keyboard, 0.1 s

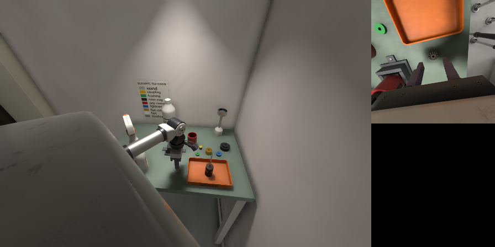R -40 524 406, -1 100 -1, -9 -1 -100, 47. Base. Head 46 35. Camera 1480, 0 57 82, 100 0 0

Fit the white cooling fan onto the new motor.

> f2
